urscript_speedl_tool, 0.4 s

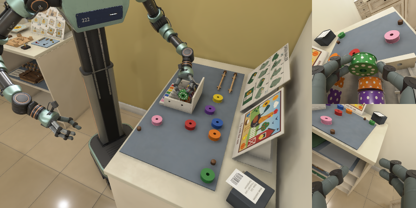R -349 656 582, 85 47 -21, -3 -37 -93, 56, tips 0 -37 145, 12 36 146, -12 37 147. L 147 669 873, -16 45 -88, -81 45 38, 47, tips 0 32 145, 12 -30 146, -12 -34 146. Base. Camera 782, 0 66 76, 100 0 0

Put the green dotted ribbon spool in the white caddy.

speedl(in_tool([0.000, 0.000, 0.000, 0.00, 0.00, 0.00]), a=5) # right
rq_move(141) # right
set_thumb([0.000, 0.000, 0.000]) # right
set_index([0.000, 0.000, 0.000]) # right
set_middle([0.000, 0.000, 0.000]) # right
speedl(in_tool([-0.063, 0.032, 0.043, 0.00, 0.02, -0.02]), a=5) # left
rq_move(190) # left
set_thumb([0.000, 0.000, 0.000]) # left
set_index([0.000, 0.000, 0.000]) # left
set_middle([0.000, 0.000, 0.000]) # left
set_base([0.000, 0.000, 0.000])
